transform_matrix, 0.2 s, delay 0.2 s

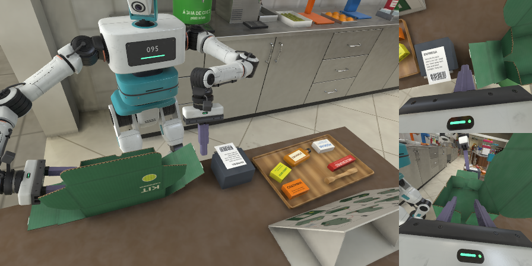R 498 -345 879, 14 94 -30, 99 -14 2, 54. L 548 37 894, 30 -6 -95, -19 -98 0, 0. Base. Camera 1042 -278 1502, -64 38 -67, 46 89 6
right matrix: 0.024 0.990 0.136 0.498 0.299 -0.137 0.944 -0.345 0.954 0.018 -0.299 0.879; gripper: 0.054
left matrix: 0.933 -0.192 0.303 0.548 -0.182 -0.981 -0.064 0.037 0.310 0.004 -0.951 0.894; gripper: 0.000
base: 0.000 0.000 0.000

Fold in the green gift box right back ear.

right matrix: 0.048 0.991 0.129 0.499 0.304 -0.137 0.943 -0.345 0.952 -0.006 -0.307 0.868; gripper: 0.055
left matrix: 0.942 -0.141 0.306 0.550 -0.132 -0.990 -0.048 0.043 0.310 0.004 -0.951 0.852
base: 0.000 0.000 -0.001
